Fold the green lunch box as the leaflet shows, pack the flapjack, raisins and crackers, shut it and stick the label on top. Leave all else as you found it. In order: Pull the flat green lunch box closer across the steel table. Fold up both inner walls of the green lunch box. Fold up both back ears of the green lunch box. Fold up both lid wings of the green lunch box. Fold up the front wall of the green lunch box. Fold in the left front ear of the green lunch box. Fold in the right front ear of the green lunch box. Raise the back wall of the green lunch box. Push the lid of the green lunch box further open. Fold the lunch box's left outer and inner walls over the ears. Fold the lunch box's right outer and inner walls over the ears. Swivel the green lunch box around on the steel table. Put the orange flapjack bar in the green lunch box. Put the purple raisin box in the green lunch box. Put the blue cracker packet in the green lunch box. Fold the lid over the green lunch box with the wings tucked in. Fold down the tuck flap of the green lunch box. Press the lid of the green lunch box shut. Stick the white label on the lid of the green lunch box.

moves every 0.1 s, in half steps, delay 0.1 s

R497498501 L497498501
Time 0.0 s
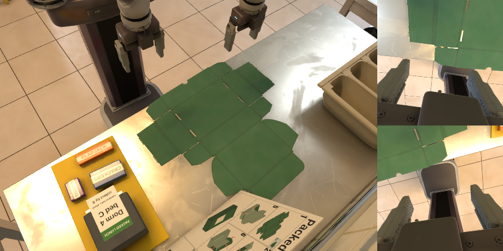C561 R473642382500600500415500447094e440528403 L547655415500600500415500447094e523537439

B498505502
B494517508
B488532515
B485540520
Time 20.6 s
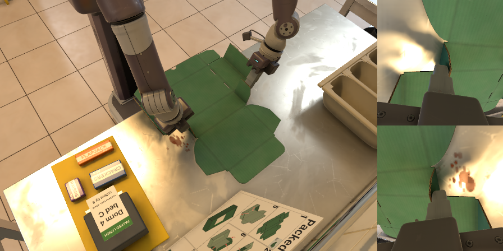C561 R503680351527594520424534445000e463571374 L555680389473594480424466444000e544571434

R543520536485500517500 L455520469513500482500
R538532532487500518500 L460530472514500480500
R531538524489500514500 L466540479511500486500
R521540517494500508500 L476542486506500492500
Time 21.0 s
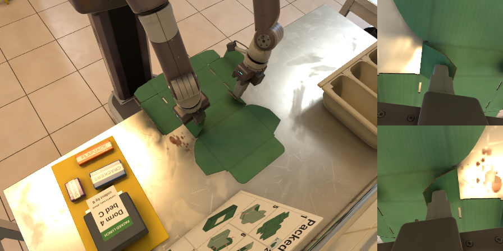C561 R512684358517598513421522443000e473573382 L546684382483598488421479442000e535573427

R511530510 L487530494
R497488501 L501486503
R485442490496500503500 L514442513501500498500
R465418476493500505500 L533416525503500493500
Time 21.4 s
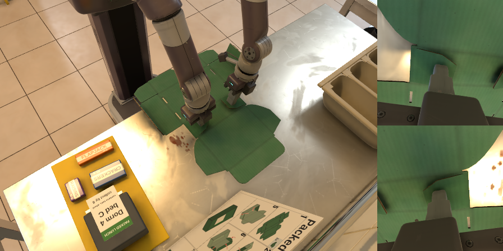C561 R515689360513599510420517442000e476577384 L543689380486599490421483442000e532577424

R453416460491500509500 L551416531506500487500
R452440428483500507500 L582440524502500481500
R462472400472502502500 L607474507495500473500
R475518377462502495500 L625518489485498466500
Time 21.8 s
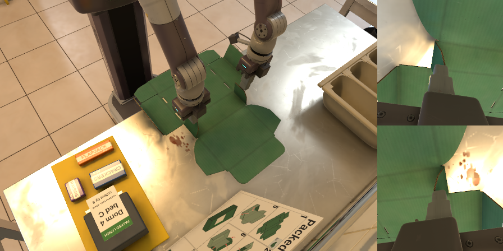C561 R507674351509600503420509441000e471564383 L554673385495600492420491441000e534564429

R487554370459502489500 L627554477478498463500
R504576386466502488500 L608578465478498472500
R516578410477502489500 L582580459483498481500
R512552448486500491500 L546552473489500490500
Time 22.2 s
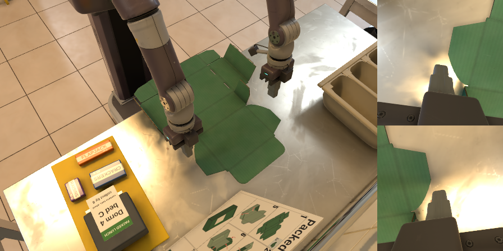C561 R505683326515597478419499441000e468576376 L578682380516597479419501441000e542576430

R502518481 L515518492494500495500
hold
hold
hold
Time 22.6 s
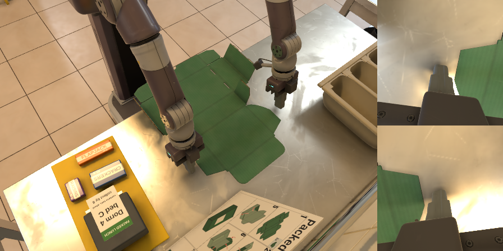C561 R507690319518595473419499441000e467585374 L584689376520595475420501440000e544584429

R500500500
R500500500 L501500498
R500500500 L501500498
hold
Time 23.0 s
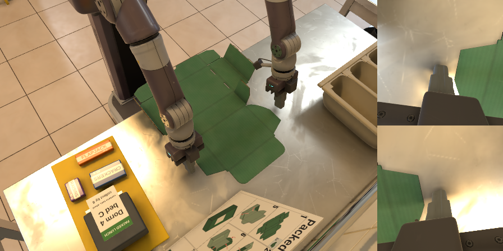C561 R507690319518594473419499441000e467585374 L584689376520595475420501440000e544585429

hold
hold
R503504499 L500504500
R506510496 L500510496
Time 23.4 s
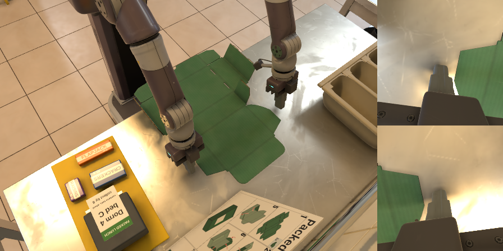C561 R507690319518594473419499441000e467585374 L584690375521595475420501440000e544585429

R507512499 L496512494
R509510504 L493510492
R511506510 L488506492
R515504514 L481506489
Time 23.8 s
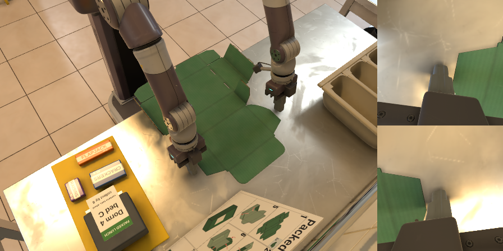C561 R509693319518594473419498441000e468588374 L584692374521595475420502441000e544588429

R521506517 L477506487
R519506516 L478506485
R513506511
L492506494
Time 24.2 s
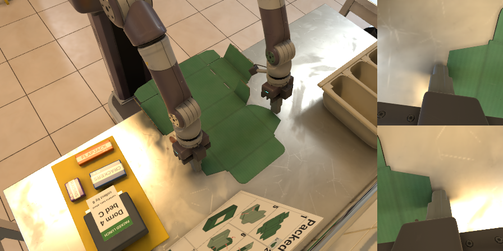C561 R512693321518594472419498441000e470589375 L581692372521594475420502441000e542589427

R506506505
hold
R506504505
R506502505 L493504497
R506498505 L493500497
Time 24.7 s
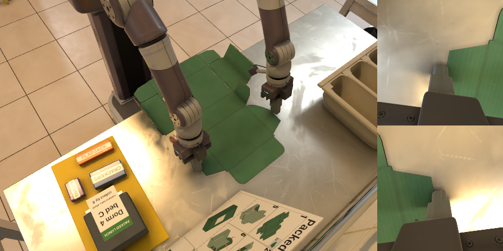C561 R512693321517594472419498441000e471590376 L581692372521594475420503441000e541589427

R506492505 L493492497
R506484505501500498500 L493484497
R506474510 L491474496
R509466513 L487468496
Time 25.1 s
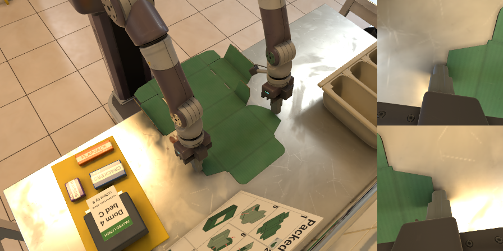C561 R512692321517595472419497441000e471588376 L581691371521595475420503441000e541587427

R513462515 L482464491
R515464514 L481464489
R503486504 L496486498
R486514491 L511512510
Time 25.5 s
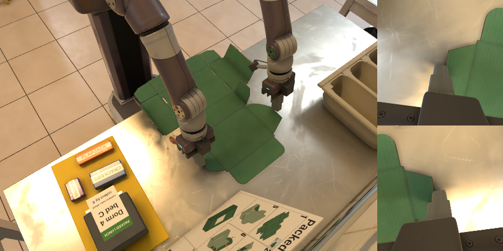C561 R514685323517594472419497441000e471582377 L579684370521594475420502441000e540581427

R480538486 L517538515
R485546490 L514546513
R495528502501500498500 L500528504499500502500
R508498511503498495500 L487498494496502503500
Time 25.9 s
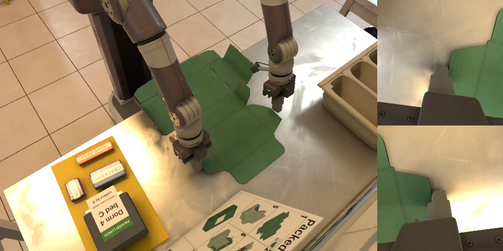C561 R511691320518595473419498441000e470588375 L582691372520595475420502440000e542587428

R515474516508494488500 L481476489491504509500
R516462517513492482500 L481462489487508518500
R525460523521488475500 L471458482481512526500
R535464528524486469500 L464462474475514533500
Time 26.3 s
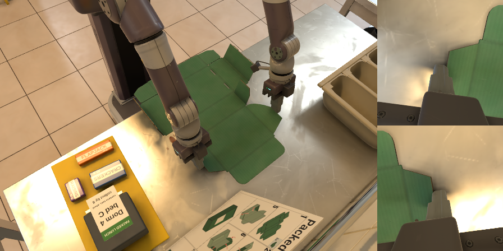C561 R514688322525594478421507439000e468585374 L579687370513594470418493443000e543585429

R543472532521486470500 L456472468477514529500
R547482531515490478500 L457482464482510520500
R545494535503496493500 L453494464495502506500
R537502533495504506500 L459502474505496494500
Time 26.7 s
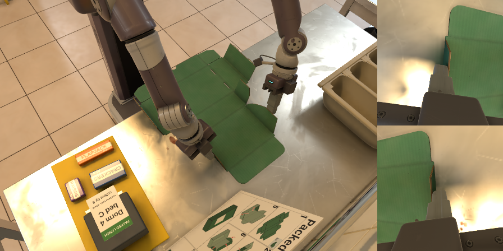C561 R522682328544590494430530436000e466584373 L571681364492589456417470452000e545583431

R498496504488508516500 L496496505512492484500
R458484473483510521500 L536486535515492478500
R437478461481510522500 L556480549517490475500
R437476465478512523500 L554476550517488473500
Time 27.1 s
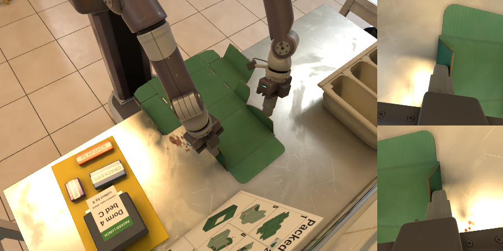C561 R523681328535593486425519437000e470580376 L570681364503593462417481447000e541580428

R452462484480510519500 L528460542512490475500
R470446508482508514540 L502446532508492479500
R480452524488504503540 L483452525500496487500
R483470532491502496540 L475470524495498493500
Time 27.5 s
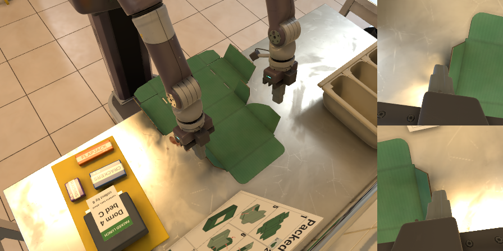C561 R513674325522593472420501441002e469570379 L577673372520593471419499441000e538569430

R484480532495500493540 L474480523491500496500
R489482532495498491540 L474482521488500497500
R492480531494498488522 L473480520487502498500
R490482535494498488500 L468482520488502497500
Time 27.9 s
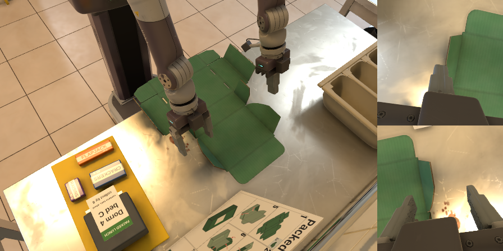C561 R510669332526591467420502441082e467561383 L571668376524590465419498441000e535561433

R488488539494500490500 L465488521488500497500
R488492543494500490500 L461492521488500497500
R491494542493500492500 L461494521489500495500
R491496542494500490500 L463494518488502497500
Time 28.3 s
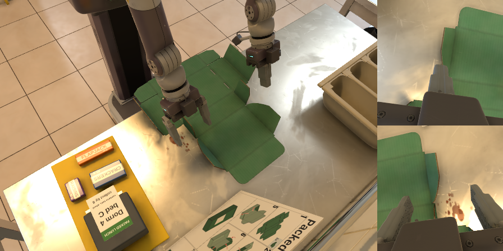C561 R508666339534587463420505440094e465556387 L565666381526586457419495442000e532556436

R490496540494498490500 L463496518488502497500
R490494540494498490500 L463496518488500497500
R482500551495498491500 L454498527485500495500
R465512578496498489500 L426504544474502494500
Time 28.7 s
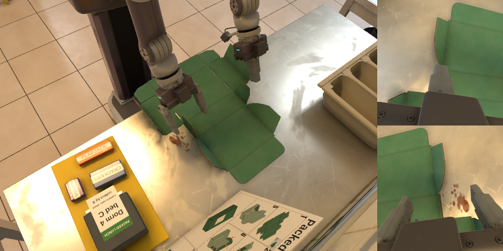C561 R506665347540582459421507439094e465553390 L557665384528581449418492443000e528554437

R452530595499500497500 L402512566472518489500
R454556587503504517500 L394524582486550478500
R466578561508506530500 L397536590498580472500
R483590532516502527500 L400546594498600481500
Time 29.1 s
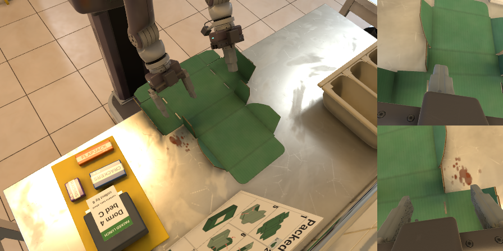C561 R497672364538582458421506440094e469556395 L539667397525570434410493458000e524558437

R494584513517500519500 L397548595494608495500
R498562504511500510500 L396548596492612503500
R496540503 L394552600494606504500
R496524503 L402558597495586502500
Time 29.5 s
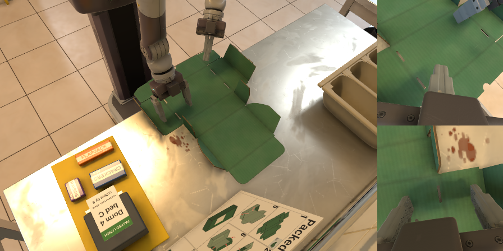C561 R496689368525590465419500441094e475568393 L518677416478567429405500530000e542572446

R497514501 L419568581496556503500
R497518501 L444578551499516502500
R497522501502500501500 L471570524502490501500
L489538508e413514565
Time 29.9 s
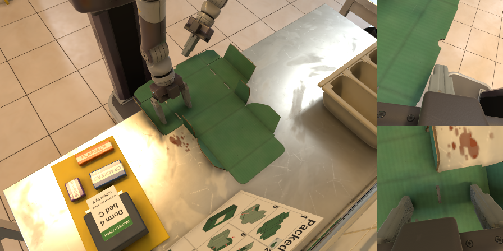C561 R495691368526590465419500441094e476570392 L501691432450564441424501565000e550590452

L499512502503496499500
hold
hold
hold
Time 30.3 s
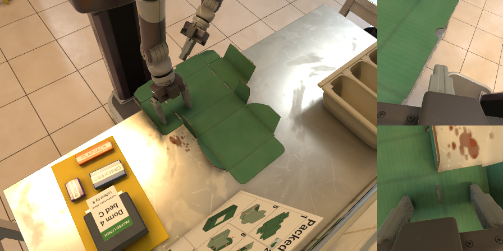C561 R495691368526590465419500441094e476571392 L500696434453564439421500561000e539592460

hold
hold
hold
hold
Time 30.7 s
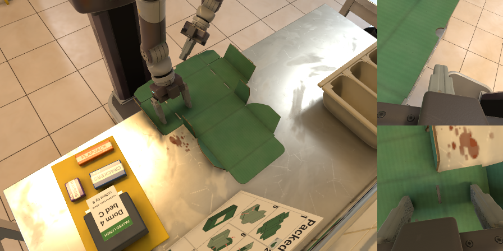C561 R495691368526590465419500441094e475570392 L500696434453564440421500561000e539592460

L500498496
hold
hold
hold
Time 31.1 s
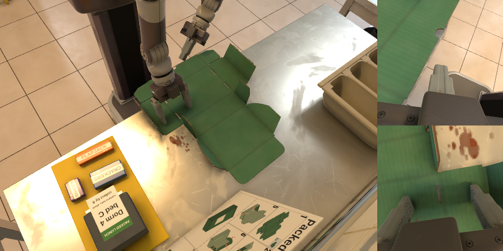C561 R495691368526590465419500441094e475570392 L500696433453564440421500561000e539592460

L493516488499458502500e484538479
L491530482499420502500
L504526482501424498500
Re505520494 L515506478500452496500e424526432
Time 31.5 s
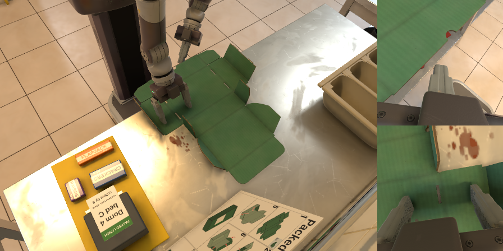C561 R495691368526590465419500441094e475570393 L499700431475564427405498531000e533598455

L517496470499476497500
L515488465
L506462474500510500500
R497522501 L499436475498526499500
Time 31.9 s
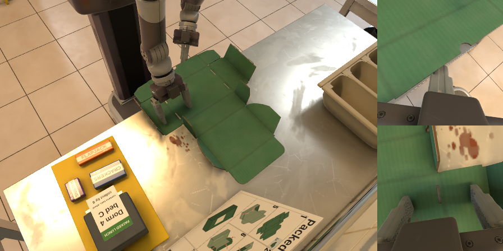C561 R495691368526590465419500441094e475570392 L501698426487565425401500517000e522600445

L500428467500546500500
L506434461500556500500
L516446457
L522460455498504499500
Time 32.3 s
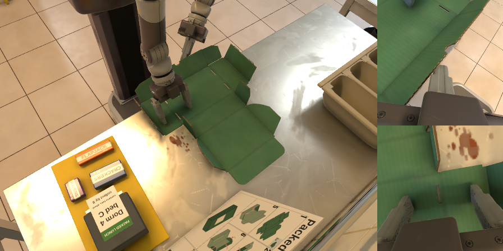C561 R496691368526590465419500441094e475571392 L502684421465565432411500545000e532582448

L526470450497482501500
L533478445497470501500
L536492444498466499500
L538504445498468499500
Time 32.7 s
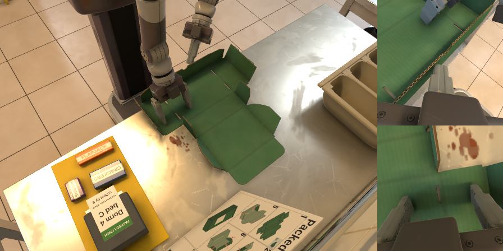C561 R496691368526590465419500441094e475571392 L507679412475565428406500533000e529575446

L534514452498478499500
L527518462
L519518474
L514516480
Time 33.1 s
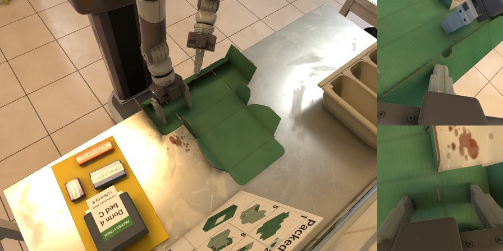C561 R496691368526590465419500442094e476571393 L513682404484565425402500521000e526577442

L510512483
L508504493502496501500
L492474530513482511500
L484450574525466521500
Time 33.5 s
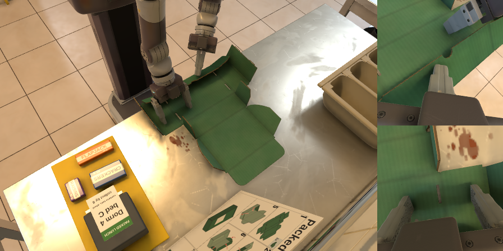C561 R496691368526590464419500442094e476571393 L513682404484565426402498519000e526578441

L497466616536452531500
L523504633540444537500
L550542626540444537500
L563560605536452531500
